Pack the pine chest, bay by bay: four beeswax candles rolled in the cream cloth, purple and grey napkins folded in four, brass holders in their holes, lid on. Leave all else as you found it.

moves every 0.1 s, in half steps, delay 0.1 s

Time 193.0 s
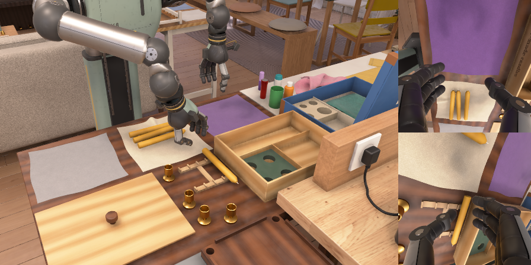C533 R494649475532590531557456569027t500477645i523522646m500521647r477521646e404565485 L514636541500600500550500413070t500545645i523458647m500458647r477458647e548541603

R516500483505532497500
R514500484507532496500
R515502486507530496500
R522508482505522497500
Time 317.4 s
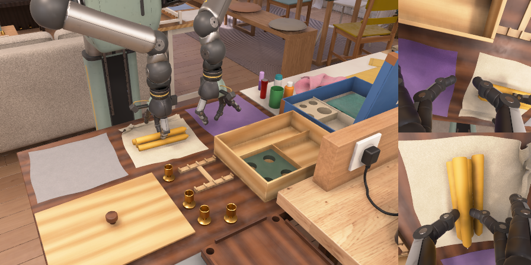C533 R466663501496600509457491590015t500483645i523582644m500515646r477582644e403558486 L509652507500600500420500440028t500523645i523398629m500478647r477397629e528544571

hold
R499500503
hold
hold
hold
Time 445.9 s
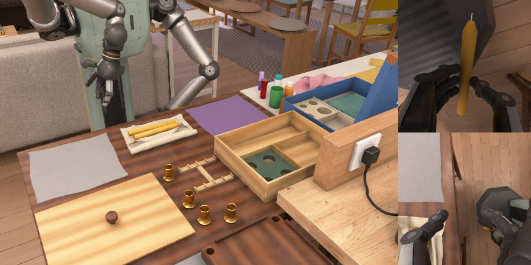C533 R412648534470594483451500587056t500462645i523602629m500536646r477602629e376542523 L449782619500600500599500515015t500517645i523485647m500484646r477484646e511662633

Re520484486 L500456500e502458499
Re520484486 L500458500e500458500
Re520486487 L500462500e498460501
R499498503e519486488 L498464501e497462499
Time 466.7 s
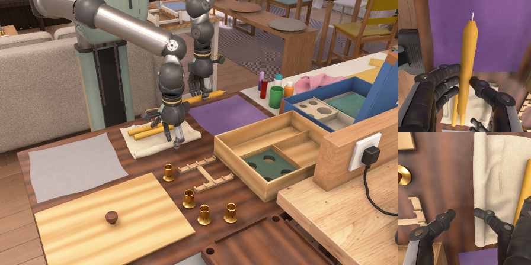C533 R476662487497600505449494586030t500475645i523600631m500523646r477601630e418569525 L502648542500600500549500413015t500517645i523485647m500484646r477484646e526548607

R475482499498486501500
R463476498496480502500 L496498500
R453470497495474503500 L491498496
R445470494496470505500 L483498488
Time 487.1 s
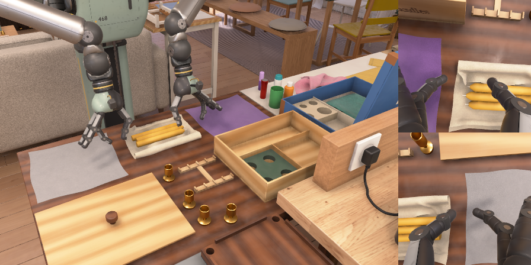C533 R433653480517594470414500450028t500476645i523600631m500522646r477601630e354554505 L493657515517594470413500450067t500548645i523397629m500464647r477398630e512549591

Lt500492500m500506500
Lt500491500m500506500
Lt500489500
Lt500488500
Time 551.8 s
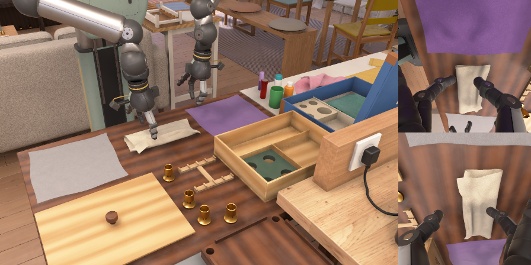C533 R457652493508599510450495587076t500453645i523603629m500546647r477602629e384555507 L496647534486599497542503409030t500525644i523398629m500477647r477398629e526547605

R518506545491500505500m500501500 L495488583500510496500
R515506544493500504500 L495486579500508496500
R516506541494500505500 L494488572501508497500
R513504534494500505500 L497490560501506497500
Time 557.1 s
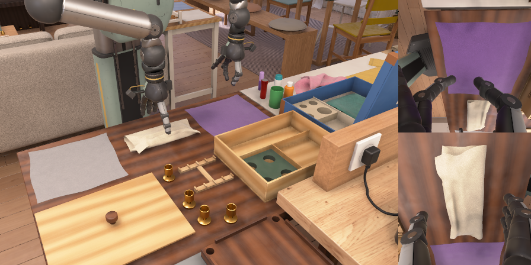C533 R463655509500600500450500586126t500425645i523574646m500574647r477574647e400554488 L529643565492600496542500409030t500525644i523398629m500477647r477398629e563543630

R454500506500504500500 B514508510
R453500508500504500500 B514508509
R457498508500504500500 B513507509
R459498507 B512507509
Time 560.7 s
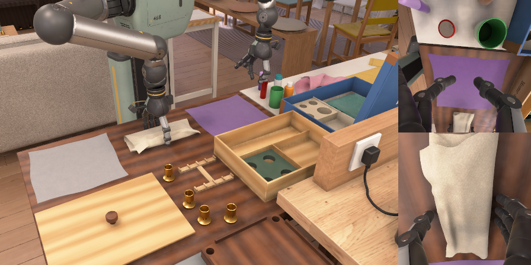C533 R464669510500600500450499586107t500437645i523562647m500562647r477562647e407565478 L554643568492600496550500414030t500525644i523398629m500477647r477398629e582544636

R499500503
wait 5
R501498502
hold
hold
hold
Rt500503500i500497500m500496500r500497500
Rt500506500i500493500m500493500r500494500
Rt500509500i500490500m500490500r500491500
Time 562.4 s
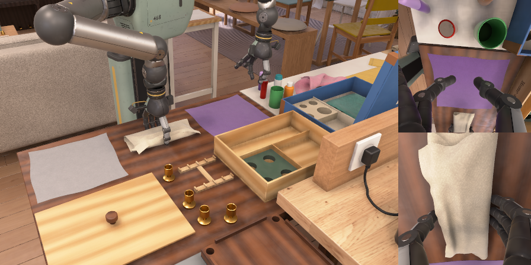C533 R464669510500600501450499586086t500446645i523550647m500549646r477551647e407565478 L554643568492600496550500414030t500525644i523398629m500477647r477398629e582544636

Rt500507500i500488500m500488500r500489500
Rt500497500i500501500m500488500r500488500
Ri500502500m500501500r500489500
Rr500488500
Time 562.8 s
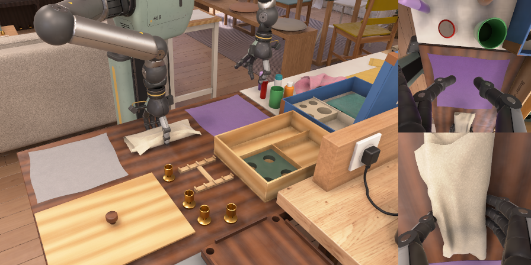C533 R464669510500600500450499586081t500443645i523543647m500542647r477542647e407565478 L554643568492600496550500414030t500525644i523398629m500477647r477398629e582544636

Rt500502500r500493500
Rt500512500i500497500m500497500r500499499
Rt500515501i500496500m500494500r500498499
hold
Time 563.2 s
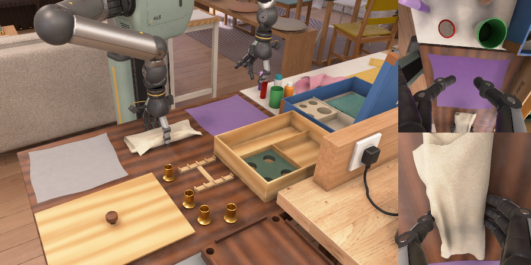C533 R464669510500600500450500586085t500441645i523545647m500544647r477540648e407565477 L554643568492600496550500414030t500525644i523398629m500477647r477398629e582544636

hold
Rt500511500
hold
hold
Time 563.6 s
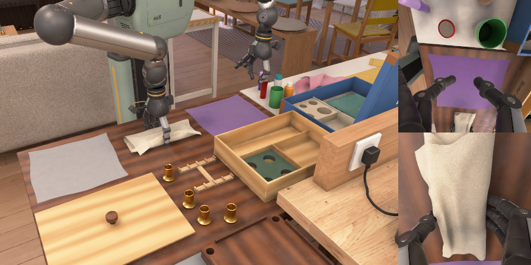C533 R464669510500600500450500586081t500444645i523544647m500543647r477543647e407565477 L554643568492600496550500414030t500525644i523398629m500477647r477398629e582544636

Ri500497500
hold
hold
hold
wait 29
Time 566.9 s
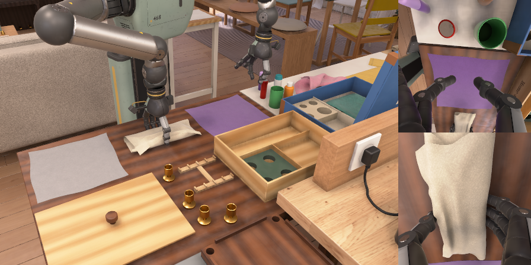C533 R464669510500600500450500586081t500445644i523544647m500543647r477543647e407565477 L554643568492600496550500414030t500525644i523398629m500477647r477398629e582544636

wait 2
R499496503
hold
R499494503
hold
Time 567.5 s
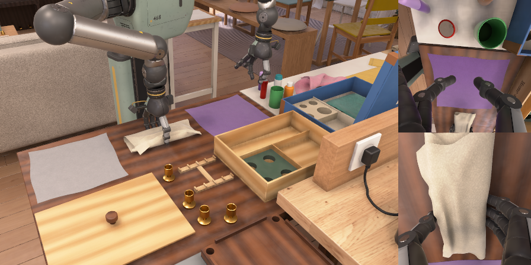C533 R464669510500600500450500586081t500445644i523544647m500543647r477543647e407565478 L554643568492600496550500414030t500525644i523398629m500477647r477398629e582544636

R500496500
R500496500
R500494500
R499494503
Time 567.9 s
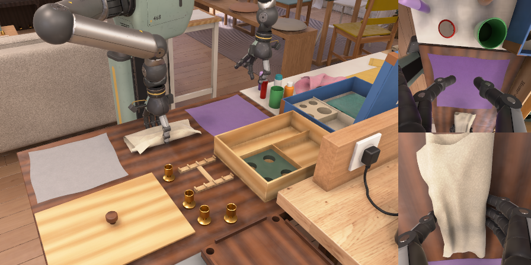C533 R464668510500600500450500586080t500445644i523544647m500543647r477543647e407565478 L554643568492600496550500414030t500525644i523398629m500477647r477398629e582544636

R499496503
R498496501
R498496501
R499496503i500497500
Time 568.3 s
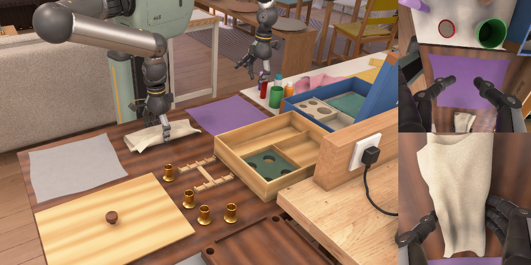C533 R464667510500600501450499586079t500446644i523544647m500543647r477542647e407564478 L554643568492600496550500414030t500525644i523398629m500477647r477398629e582544636

R499496503t500509501
R498496501
R498496501
R499496503m500494500
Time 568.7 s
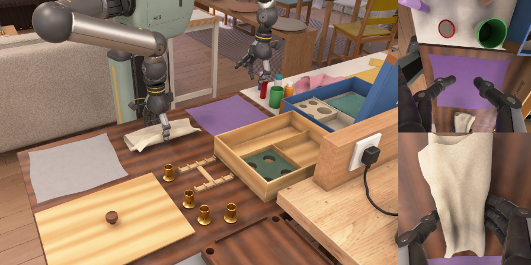C533 R464666510500600500450500586077t500448645i523543647m500542647r477542647e406564478 L554643568492600496550500414030t500525644i523398629m500477647r477398629e582544636

R499496503i500497500r500494500
Rt500508500
R498498501
R499498503
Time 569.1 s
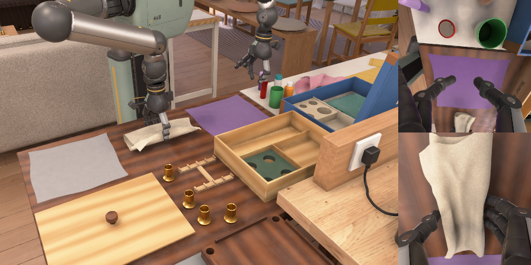C533 R464665510500600500450500586075t500449645i523542647m500541647r477541647e406563478 L554643568492600496550500414030t500525644i523398629m500477647r477398629e582544636

R499498503i500497499m500495499
Rt500507500m500495499r500495499
R498498501t500507500m500495499
Ri500498500r500495499
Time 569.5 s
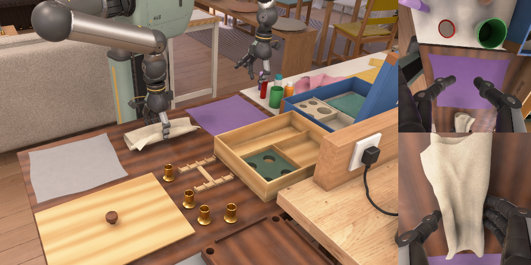C533 R464665510500600500450500586072t500450645i523540646m500540647r477539647e406563478 L554643568492600496550500414030t500525644i523398629m500477647r477398629e582544636

R499500503t500507500i500498500m500495500
Rr500496500
Rt500507500i500498500r500496500
hold
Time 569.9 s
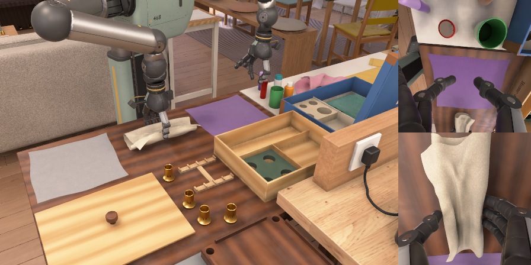C533 R464665510500600500450500586069t500452645i523539646m500538646r477537646e406563478 L554643568492600496550500414030t500525644i523398629m500477647r477398629e582544636

Rm500495500r500496500
Ri500498500
hold
Rt500507500
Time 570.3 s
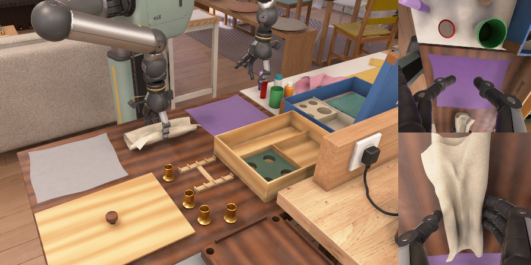C533 R464664510500600500450500586068t500452645i523538646m500538646r477537646e406563478 L554643568492600496550500414030t500525644i523398629m500477647r477398629e582544636

hold
hold
Rr500496500
Rt500508500i500498500m500495500
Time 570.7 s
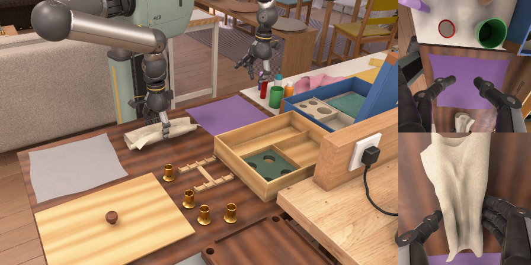C533 R464664510500600500450500586068t500452644i523538646m500537646r477536646e406563478 L554643568492600496550500414030t500525644i523398629m500477647r477398629e582544636

Rt500509500i500497500r500495500
R498500501t500510500m500494500
Rt500508500i500496500m500494500r500495500
R499496503t500507500i500495500m500494500r500494500
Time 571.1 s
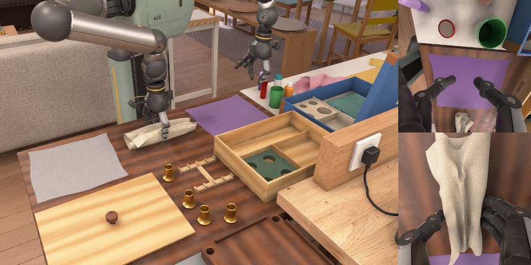C533 R464665510500600501450499586057t500459645i523536646m500534647r477533646e406563478 L554643568492600496550500414030t500525644i523398629m500477647r477398629e582544636

R499496503t500507500i500495500m500493500r500494500
R500496500t500507499i500495499m500493499r500494499
R500496500t500507499i500495499m500493499r500494499e507490501
Rt500506499i500495500m500493499r500494499e507492501
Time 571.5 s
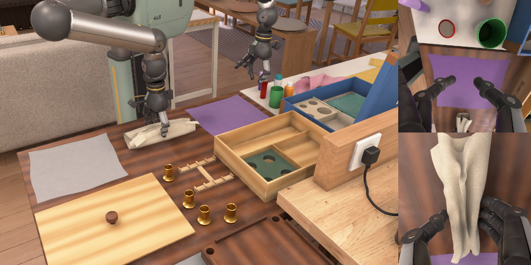C533 R464664510500600501450499586048t500464645i523531646m500530647r477528646e406563478 L554643568492600496550500414030t500525644i523398629m500477647r477398629e582544636

R501496502t500505499i500496500r500495500
Rt500505499i500496500m500494499r500495500
R498496501t500506500
Ri500497500
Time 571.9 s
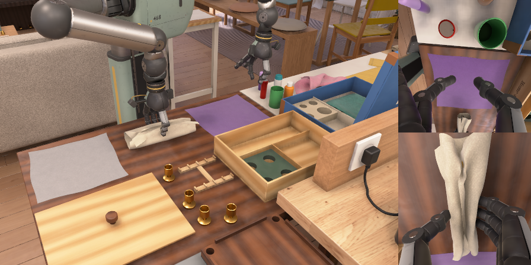C533 R464664510500600501450499586040t500468644i523527646m500525646r477524646e406561478 L554643568492600496550500414030t500525644i523398629m500477647r477398629e582544636

Rt500503500i500498500m500496500
R501498502t500504500
Rt500504499i500497500m500495500r500496500
hold
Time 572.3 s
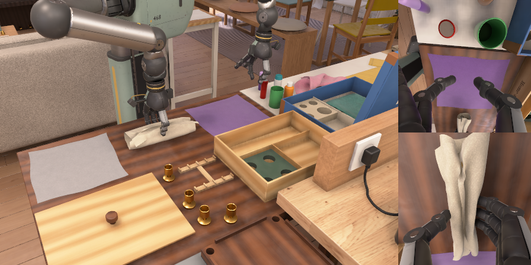C533 R464663510500600501450499586039t500468645i523526646m500525647r477523646e406561478 L554643568492600496550500414030t500525644i523398629m500477647r477398629e582544636

hold
Rt500505499m500495499
hold
hold
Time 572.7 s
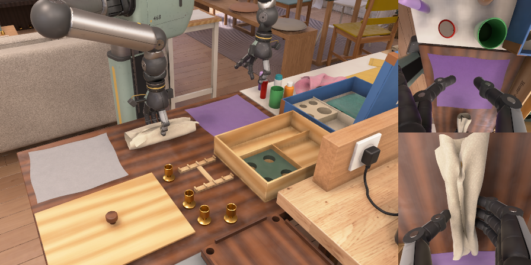C533 R464663510500600501450499586039t500468645i523525646m500524647r477522647e406561478 L554643568492600496550500414030t500525644i523398629m500477647r477398629e582544636

hold
hold
hold
hold
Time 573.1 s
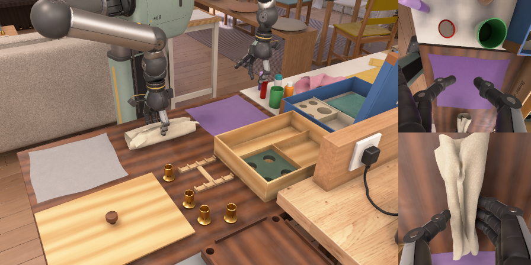C533 R464663510500600501450499586039t500468645i523525646m500524647r477522647e406561478 L554643568492600496550500414030t500525644i523398629m500477647r477398629e582544636

hold
hold
hold
hold
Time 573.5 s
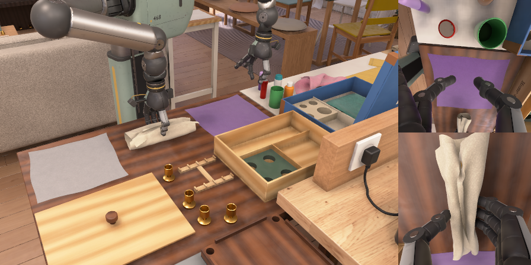C533 R464663510500600501450499586039t500468645i523525646m500524647r477522647e406561478 L554643568492600496550500414030t500525644i523398629m500477647r477398629e582544636

hold
hold
hold
hold
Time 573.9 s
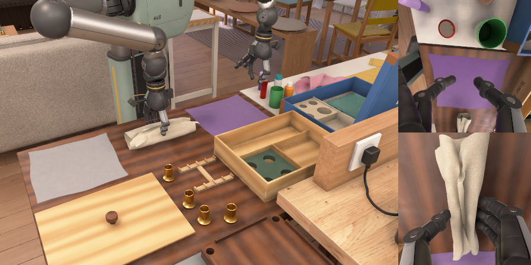C533 R464663510500600501450499586039t500468645i523525646m500524647r477522647e406561478 L554643568492600496550500414030t500525644i523398629m500477647r477398629e582544636

hold
hold
hold
hold
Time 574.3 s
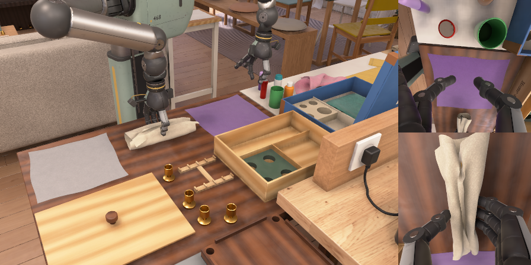C533 R464663510500600501450499586039t500468645i523525646m500524647r477522647e406561478 L554643568492600496550500414030t500525644i523398629m500477647r477398629e582544636

hold
hold
hold
hold
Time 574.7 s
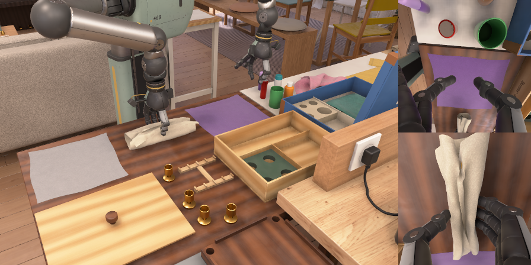C533 R464663510500600501450500586039t500468645i523525646m500524647r477522647e406561478 L554643568492600496550500414030t500525644i523398629m500477647r477398629e582544636

hold
Rr500496499
Rt500506499i500497499m500495499
Rt500505499
